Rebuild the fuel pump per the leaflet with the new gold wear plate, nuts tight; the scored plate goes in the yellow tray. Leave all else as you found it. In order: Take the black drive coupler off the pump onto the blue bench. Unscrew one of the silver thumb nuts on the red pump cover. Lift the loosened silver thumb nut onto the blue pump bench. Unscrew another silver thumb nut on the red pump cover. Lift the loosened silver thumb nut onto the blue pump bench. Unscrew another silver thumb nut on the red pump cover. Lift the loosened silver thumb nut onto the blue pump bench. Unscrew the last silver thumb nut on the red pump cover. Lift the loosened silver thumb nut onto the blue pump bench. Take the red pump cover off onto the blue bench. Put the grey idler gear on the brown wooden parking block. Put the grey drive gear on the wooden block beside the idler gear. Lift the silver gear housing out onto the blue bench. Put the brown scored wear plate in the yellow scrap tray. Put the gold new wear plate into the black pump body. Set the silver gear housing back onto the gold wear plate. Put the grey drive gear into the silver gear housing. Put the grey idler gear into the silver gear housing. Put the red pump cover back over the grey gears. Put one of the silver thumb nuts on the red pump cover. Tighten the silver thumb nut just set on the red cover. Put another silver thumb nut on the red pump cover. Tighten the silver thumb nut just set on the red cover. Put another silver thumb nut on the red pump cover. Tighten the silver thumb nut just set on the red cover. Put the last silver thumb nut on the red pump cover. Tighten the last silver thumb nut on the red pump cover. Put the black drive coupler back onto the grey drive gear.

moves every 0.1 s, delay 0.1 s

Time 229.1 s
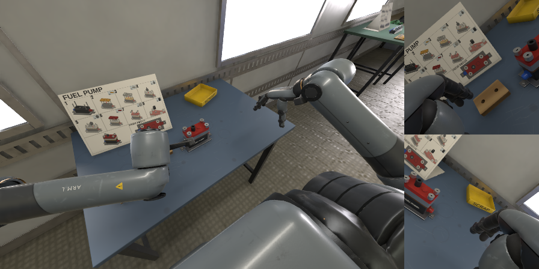C548 R563597360500600500448500585096t517487622i529606624m506607625r482607621e612581265 L462613321500600499553499415096t517513622i529394623m506393625r482393621e393561258

hold
Rm500498500
Rm500481499r501490501
Rm500456486r504458495
Ri500499500m500444464r505436468
Rm500456457r504446448
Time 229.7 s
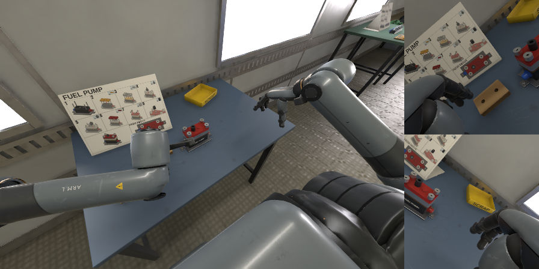C548 R563597360500600500448500585087t517487622i529606624m506576619r484581621e612581265 L462613321500600499553499415096t517513622i529394623m506393625r482393621e393561258

Rm500479467r501474452
hold
Rm500498493r500500492
Rm500500495r500500497
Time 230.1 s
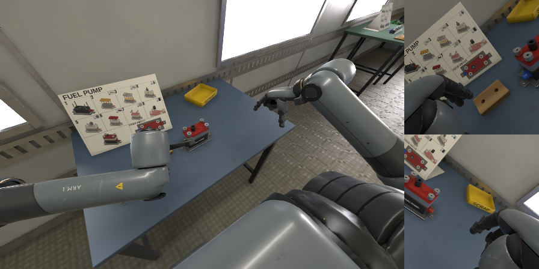C548 R563597360500600500448500585071t517487622i529605624m506544579r487540568e612581265 L462613321500600499553499415096t517513622i529394623m506393625r482393621e393561258

Le500510498
Le503525496
Le505534494
Le507536493
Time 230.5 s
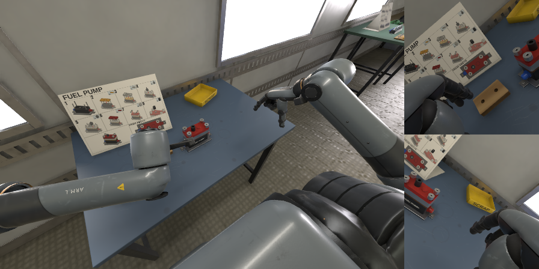C548 R563597360500600500448500585071t517487622i529605624m506544575r487540567e612581265 L462613321500600499553499415096t517513622i529394623m506393625r482393621e394566258

Le510536493
Rt500501500i500497501 L499499500e511534492
Rt500506502i499488502 L493498498
Rt500512502i498484502 L484496494500498500500
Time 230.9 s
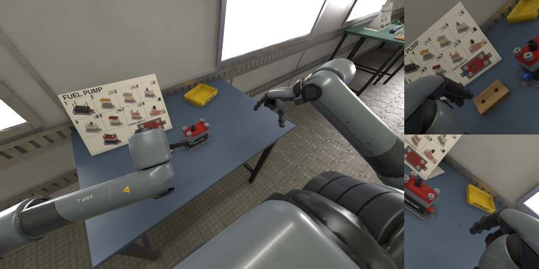C548 R563597360500600500448500585070t517487622i529604624m506544575r487540567e612581265 L462612320500600499553499415096t517513622i529394623m506393625r482393621e398582254

Rt500514501i499486500 L468493489501497500500e480494478
Rt500511500i499490499 L453489485500496500500e471491466
R499499499t500509499i499491499 L443487481500494500500e469489456
Rt500511500i499488500 L439485479500494500500e471487450
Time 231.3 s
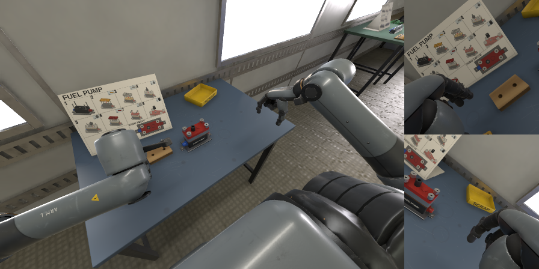C548 R563597360500600500448500585046t517502624i527586625m506544575r487540567e612581265 L446609315500600499557499418096t517513622i529394623m506393625r482393621e390581244

Rt500513500i499487500 L436484478500494501500e473482445
Rt500512500i499488500 L436485479499494501500
Rt500510500i500495500 L437485479500493500500e486483444
Rt500507500i500496500 L437485479500493500500e491481444
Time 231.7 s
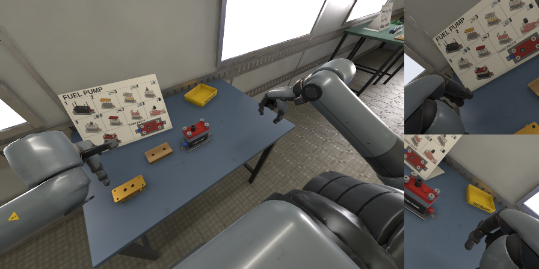C548 R563597360500600500448500585025t517516624i526571625m506544575r487540566e612581265 L418602306500600499564499424096t517513622i529394623m506393625r482393621e378574221

Rt500499500i500499500 L437485477500494501500
Rt501512498i499483496m500500499r500500499 L438484475499493501500
Rt500501500i500499500m500500501r500500501 L441484470499492501500
Rt500509499i499493499m500500499r500500499 L444484464500491500500
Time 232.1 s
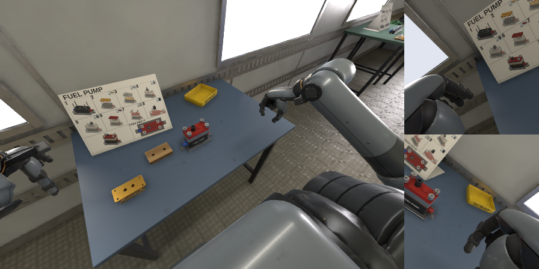C548 R563597360500600500448500585014t517523623i525563623m506544574r487540566e612581265 L391595296500600499572499431096t517513622i529394623m506393625r482393621e376563197

Rt499499501i501508502m500500501r500500501 L458487467500493500500e518444453
L474489474500495501500e518456469
L483492480500496501500e513484479
L485493482500496500500e507513483
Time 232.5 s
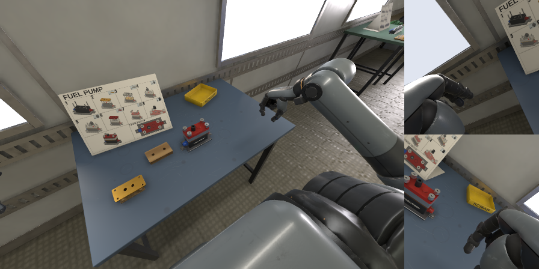C548 R563596360500600500448500585015t517524624i525568625m506544575r487540567e612581266 L375590283500600500578500438096t517513622i529394623m506393625r482393621e383542177

Ri500501500 L482493480500495500500e505528484
L477490468500493501500
L473486452499491501500
L472483440499489500500
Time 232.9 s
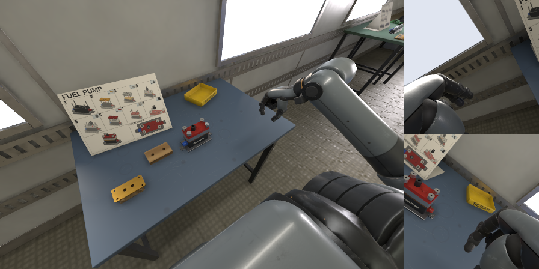C548 R563596360500600500448500585016t517524624i526569625m506544575r487540567e612581265 L366586271500600500583500445096t517513622i529394623m506393625r482393621e386553168

L474484436499488500500e528540472
L475485437499488501500e528529477
L475484438499488501500e526524481
L476485439499489500500e522520487
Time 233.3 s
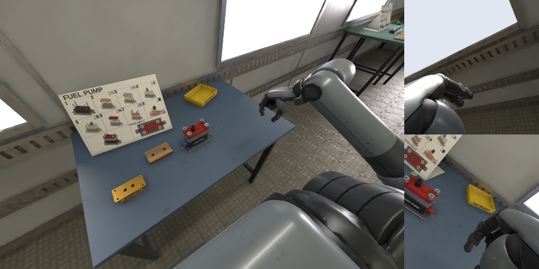C548 R563597360500600500448500585016t517524624i526569625m506544575r487540567e612581265 L355579244500600500592500460096t517513622i529394623m506393625r482393621e397573157

L477485440498489500500e519514488
L480487447498490500500
L484489456499492500500e512502491
L488492469499494500500e510493489
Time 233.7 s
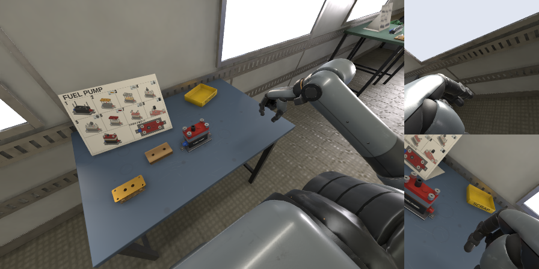C548 R563597360500600500448500585016t517524624i526569625m506544575r487540567e612581265 L346573219500600500597500474096t517513622i529394623m506393625r482393621e406580152

L492495480499496500500e507491491
L496497490e503497496
L498499497e501498498
L499500500e500498499
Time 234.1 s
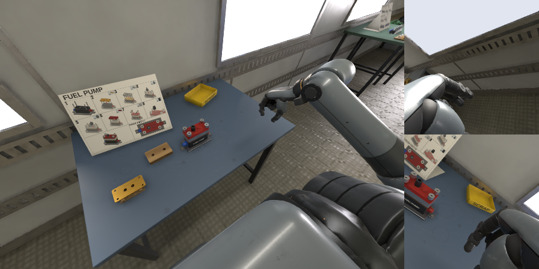C548 R563597360500600500448500585016t517524624i526569625m506544575r487540567e612581265 L343571211500600499598500478096t517513622i529394623m506393625r482393621e409578148

hold
hold
R499500500500499500500
R497500502501498500500
R494500505503496499500
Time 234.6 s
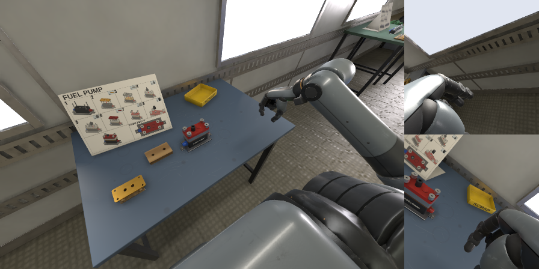C548 R562597360500600500447500585016t517524624i526569625m506544575r487540567e612581265 L343571211500600499598500478096t517513622i529394623m506393625r482393621e410577148

R489500508505494498500
R484500511507492498500e497505511
R479500513509490498500e494509514
R475499515511487497500e494508516
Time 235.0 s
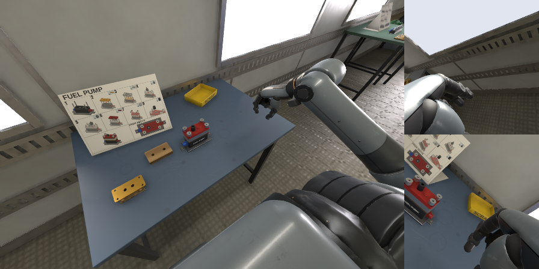C548 R557596365503600509439495579016t517524624i526569625m506544575r487540567e611582268 L343571211500600499598500478096t517513622i529394623m506393625r482393621e410577148

R470497517513485496500e494505519
R465496519515483495500e493505522
R461493519517481494500e492505524
R456491519520480493500e491505525
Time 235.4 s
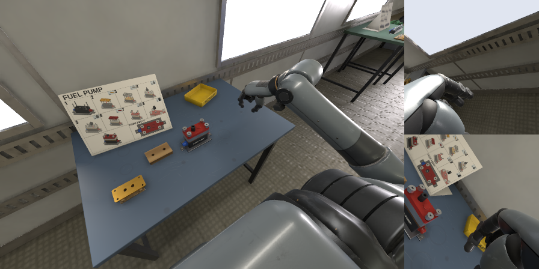C548 R543595373505596529421486560016t517524624i526569625m506544575r487540567e609584277 L343571211500600499598500478096t517513622i529394623m506393625r482393621e410577148

R451488518523478493500e489504527
R446484516526476492500e488503528
R443481513528476490500e486501530
R438477509531474489500e485498531
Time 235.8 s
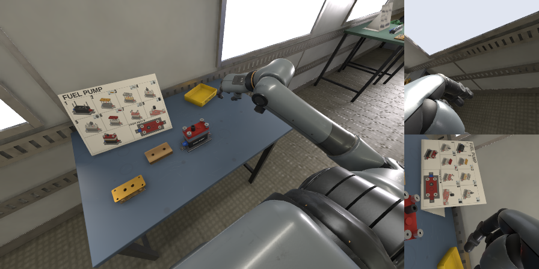C548 R521589382501579561405482525016t517524624i526569625m506544575r487540567e604585289 L343571211500600499598500478096t517513622i529394623m506393625r482393621e410577148

R435474504533473489500e484496531
R434471498536473489500e484493531
R434469491539473488500e484491530
R434468484541473488500
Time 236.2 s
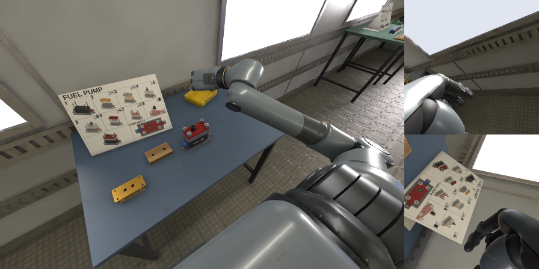C548 R493576384482541589402500481016t517524624i526569625m506544575r487540567e598583303 L343571211500600499598500478096t517513622i529394623m506393625r482393621e410577148

R436468476543473488500
R438469468546472488500
R442471460548472489500e485476524
R446471451549472491500e485473523
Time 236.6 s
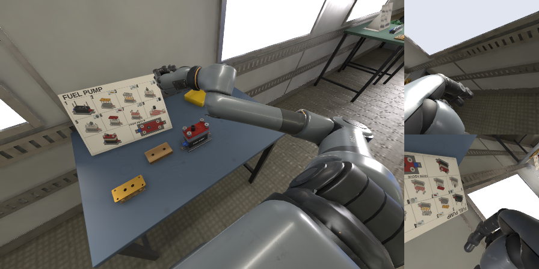C548 R464560373449488585419540457016t517524624i526569625m506544575r487540567e590577315 L343571211500600499598500478096t517513622i529394623m506393625r482393621e410577148

R450471442549471495500e484472522
R457472433548469499500
R464475424547466501500
R474482418543465502500
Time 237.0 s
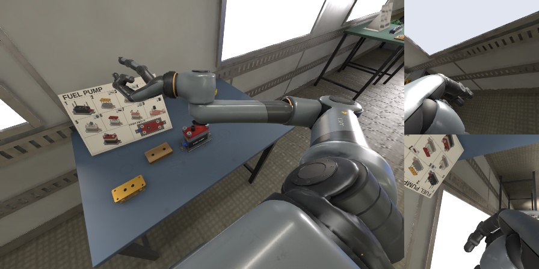C548 R442546344421447530439573469016t517524624i526569625m506544575r487540567e583567325 L343571211500600499598500478096t517513622i529394623m506393625r482393621e410577148

R484492413540463502500e479473516
R494506411540461499500e479476514
R504522418539461495500
R514534431539464492500
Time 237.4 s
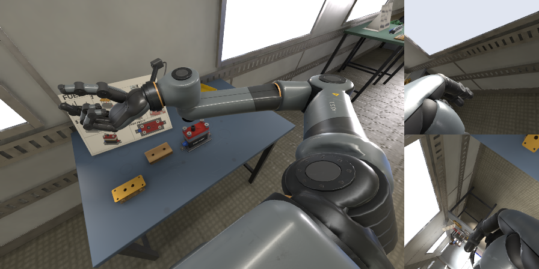C548 R437546305426451454451586488016t517524624i526569625m506544575r487540567e574557331 L343571211500600499598500478096t517513622i529394623m506393625r482393621e410577148

R521541446540467490500
R526544463541470489500
R528543480542473488500
R526539497542477489500
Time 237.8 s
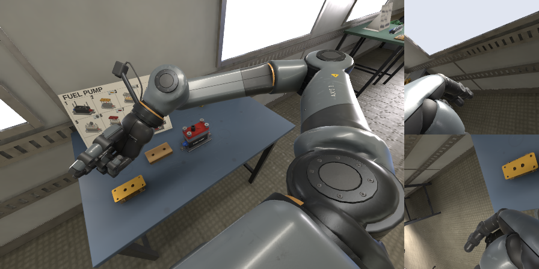C548 R447565282456502410462590521016t517524624i526569625m506544575r487540567e567544335 L343571211500600499598500478096t517513622i529394623m506393625r482393621e410577148

R523533511541481490500
R520525522540485490500e489469497
R517517531540488491500e491468495
R513509537538491493500e492472494
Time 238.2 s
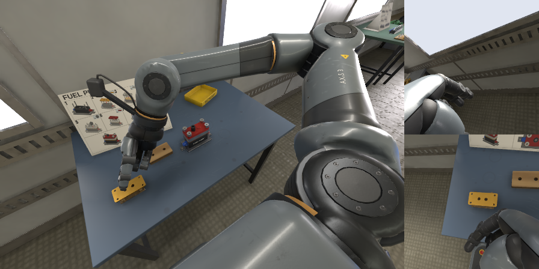C548 R458580289483559421463570561016t517524624i526569625m506544575r487540567e562532334 L343571211500600499598500478096t517513622i529394623m506393625r482393621e410577148

R510501539535493494500e494476494
R508495539533496494500e493477493
R506490538530498495500e495480493
R504486535527499496500e497483494
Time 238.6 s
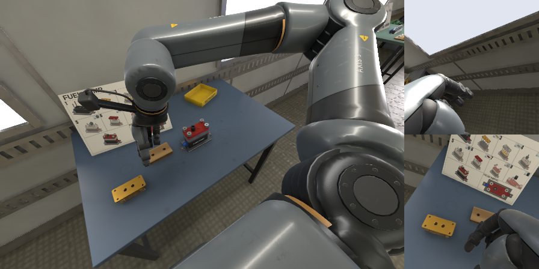C548 R462582307495591459462537585016t517524624i526569625m506544575r487540567e560522331 L343571211500600499598500478096t517513622i529394623m506393625r482393621e410577148

R503484531523500497500e498485494
R503485526519500498500e498487494
R503486521516501499500
R502488516513501499500
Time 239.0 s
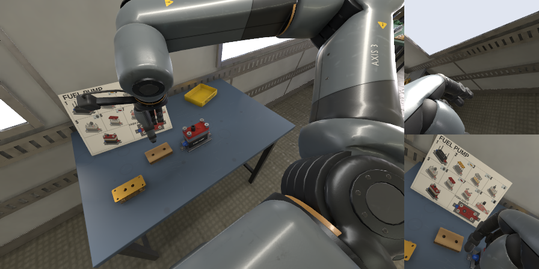C548 R464576321499599489462510592016t517524624i526569625m506544575r487540567e560515329 L343571211500600499598500478096t517513622i529394623m506393625r482393621e410577148

R501491511509501499500
R500494506
R500498502502500500500
hold
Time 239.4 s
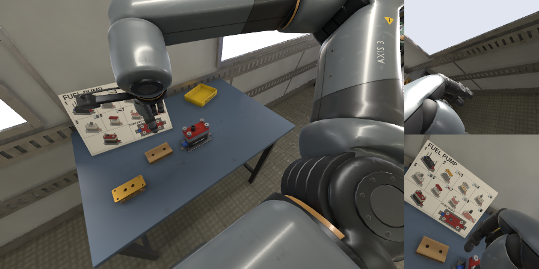C548 R464572325500600499464500593016t517524624i526569625m506544575r487540567e559513328 L343571211500600499598500478096t517513622i529394623m506393625r482393621e410577148

hold
hold
B500500498
B500500492
B500500482
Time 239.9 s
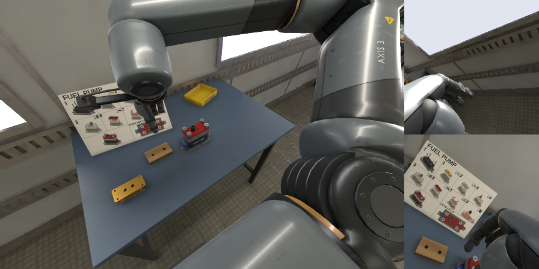C548 R465573325500600500463500593016t517524624i526569625m506544575r487540567e559513328 L343571211500600499598500478096t517513622i529394623m506393625r482393621e410577148

B500500472
L501499502 B500500463
R502500502 B500500456
B500500448
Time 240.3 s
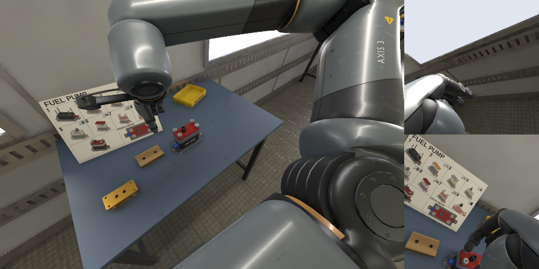C548 R465573325500600500463500593016t517524624i526569625m506544575r487540567e557513328 L343571211500600499598500478096t517513622i529394623m506393625r482393621e411577146

B500500442
L500500501 B500500436
B500500430
B500500425
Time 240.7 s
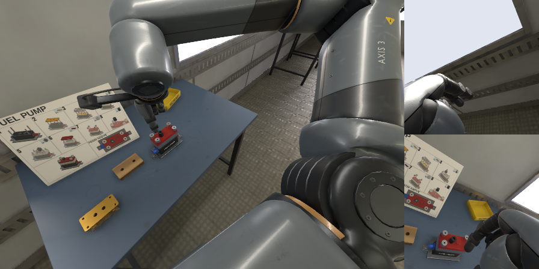C548 R465573325500600500463500593016t517524624i526569625m506544575r487540567e557513329 L343571212500600499598499478096t517513622i529394623m506393625r482393621e411577145

B500500422
B500500420
B500500417
B500500416
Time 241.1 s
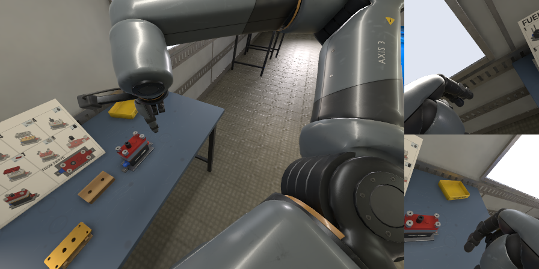C548 R465573325500600500463500593016t517524624i526569625m506544575r487540567e556513329 L343571212500600499598499478096t517513622i529394623m506393625r482393621e412577145

R501499500 B500500417
B500500419
B500500421
B500500425
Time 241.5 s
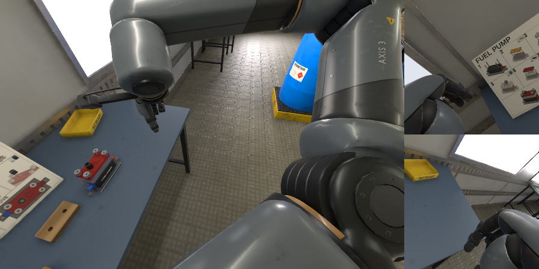C548 R465572325500600500463500593016t517524624i526569625m506544575r487540567e557513329 L343571212500600499598499478096t517513622i529394623m506393625r482393621e412577145

R500500499 B500500430
B500500434
B500500441
B500500448
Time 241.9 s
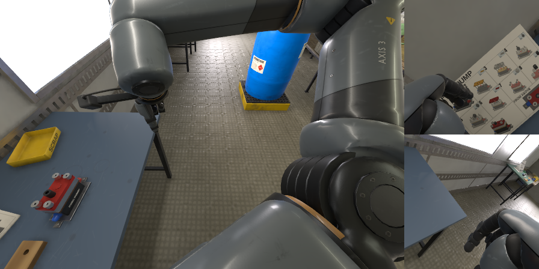C548 R465572325500600500463500593016t517524624i526569625m506544575r487540567e557513328 L343571212500600499598499478096t517513622i529394623m506393625r482393621e411577146

L500500499 B500500456
R499500499 B500500465
L500500498 B500500473
B500500482
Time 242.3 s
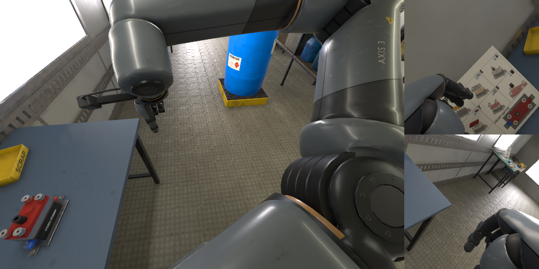C548 R465573325500600500463500593016t517524624i526569625m506544575r487540567e558513328 L343571212500600499598500478096t517513622i529394623m506393625r482393621e410577147

B500500491
R499500500 L500500499 B504500498
B515500501
B530500501
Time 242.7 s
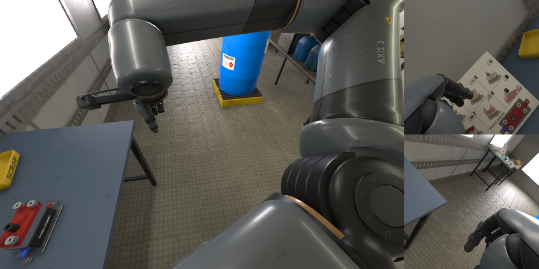C548 R464572325500600501463499593016t517524624i526569625m506544575r487540567e559513328 L343571211500600499598500478096t517513622i529394623m506393625r482393621e409577148

B543500500
B553500499
B558500499
B559500499
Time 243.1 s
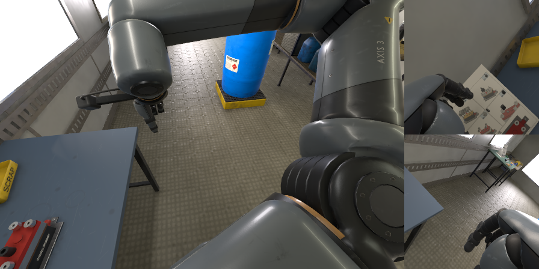C548 R464573325500600500463500593016t517524624i526569625m506544575r487540567e561513325 L343571211500600499598500478096t517513622i529394623m506393625r482393621e412577145

B554500500
B547500500
B536500500
B523500500
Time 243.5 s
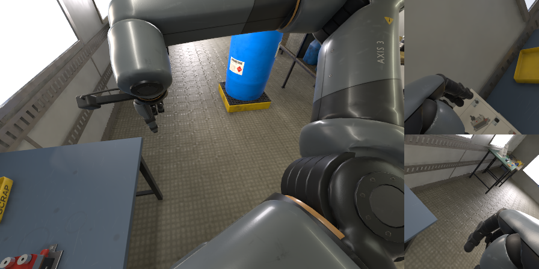C548 R465573325500600500463500593016t517524624i526569625m506544575r487540567e561513325 L343571211500600499598499478096t517513622i529394623m506393625r482393621e411577145

B509500501
B501500506
B499500514
B501500525
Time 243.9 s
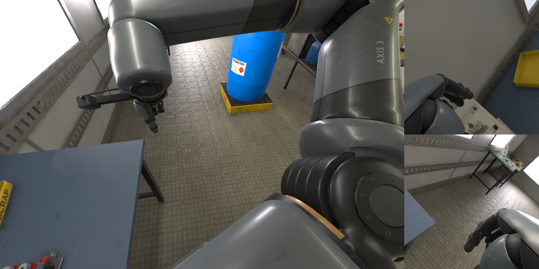C548 R464573325500600500463500593016t517524624i526569625m506544575r487540567e559513327 L343571211500600499598499478096t517513622i529394623m506393625r482393621e409577148

L498501500 B502500533
R497501502 B503500541
B503500548
R500499498 B504500556
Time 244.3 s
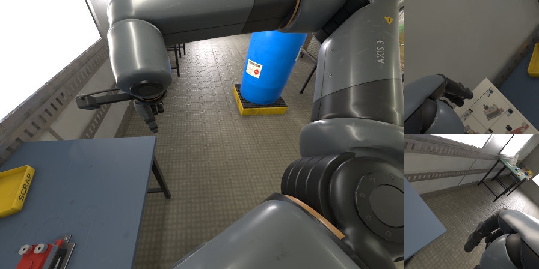C548 R464573325500600500463500593016t517524624i526569625m506544575r487540567e561513326 L343571211500600499598499478096t517513622i529394623m506393625r482393621e409577149

L502499497 B504500562
B505500568
B505500572
L499500501500499500500 B505500577
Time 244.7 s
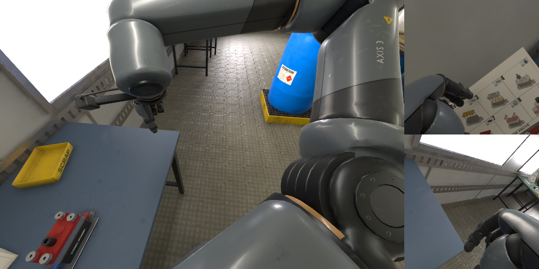C548 R464572325500600500463500593016t517524624i526569625m506544575r487540567e562513326 L343571211500600499598500478096t517513622i529394623m506393625r482393621e408578150

B505501580
L500500498 B506501582
B506501583
R499500500 B506501584
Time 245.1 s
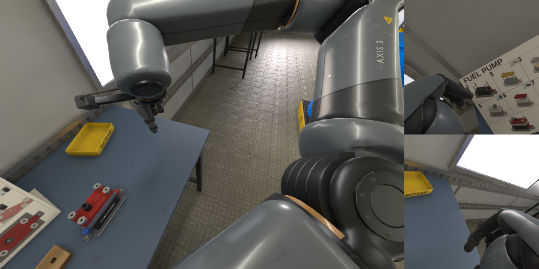C548 R464572325500600500463500593016t517524624i526569625m506544575r487540567e562513326 L343571211500600499598500479096t517513622i529394623m506393625r482393621e408578151

B506501583
B505501580
B505501579
B505501576
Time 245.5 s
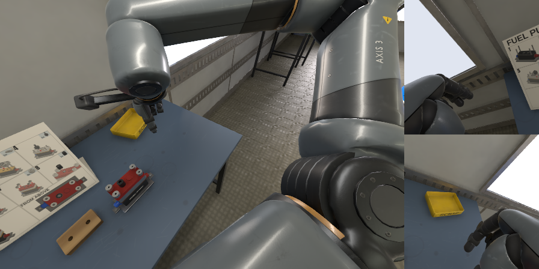C548 R464573325500600500463500593016t517524624i526569625m506544575r487540567e562513326 L343571210500600499598499479096t517513622i529394623m506393625r482393621e408578150

B505500569
R501500500 B505500563
L501500501 B504500558
B503500551
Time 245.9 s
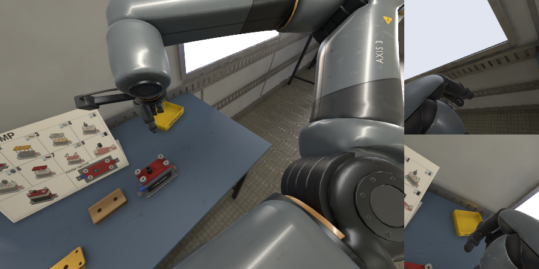C548 R464573325500600500463500593016t517524624i526569625m506544575r487540567e561513326 L343571210500600499598500479096t517513622i529394623m506393625r482393621e409578150

B503500544
R501499500 L500499500 B503500536
B502500528
R501500501 L501500502 B501500519
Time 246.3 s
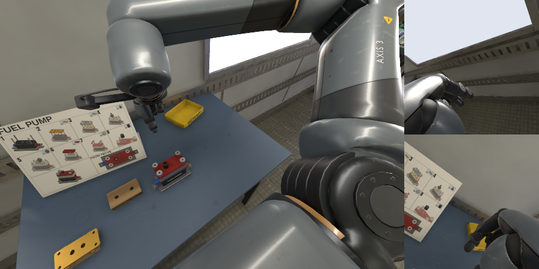C548 R464572325500600500463500593016t517524624i526569625m506544575r487540567e560513327 L343571211500600499598500479096t517513622i529394623m506393625r482393621e409578149

L501500501500501500500 B500500509
R502500500 L501499501
hold
hold
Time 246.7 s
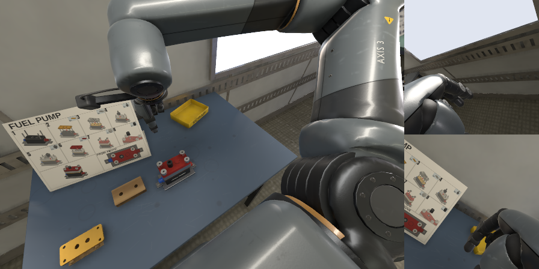C548 R465572325500600500463500593016t517524624i526569625m506544575r487540567e559513328 L343571211500600499598500478096t517513622i529394623m506393625r482393621e410578148

hold
hold
hold
hold
R500501500 L500501500
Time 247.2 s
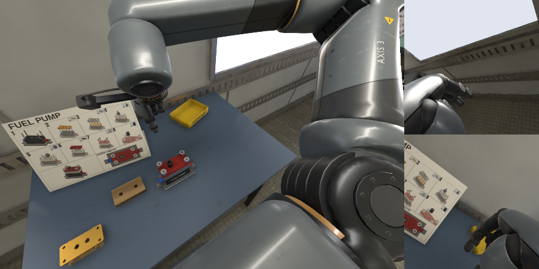C548 R465572325500600500463500593016t517524624i526569625m506544575r487540567e559513328 L343571211500600499598500478096t517513622i529394623m506393625r482393621e410578148

R500506500e500506500 L500506500e500506500
R500512500e500512500 L500512500e500512500
R500517500e500518500 L500517500e500518500
R500522500e500521500 L500522500e501521500
